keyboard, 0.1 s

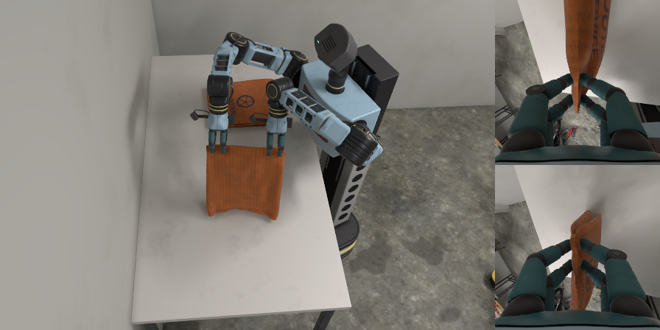R -68 1171 967, -2 92 -38, 5 38 92, 3, tips 17 -11 131, 19 8 131, -19 9 131, -19 -10 132. L 122 1171 958, -2 93 -38, 5 38 93, 2, tips 19 8 131, 19 -10 131, -19 -10 131, -19 9 132. Base. Camera 1492, 2 79 61, 100 -3 0

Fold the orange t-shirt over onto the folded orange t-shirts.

R> d3 r7 w8 i1 e2 x3 L> d3 r7 w2 i1 e2 x2
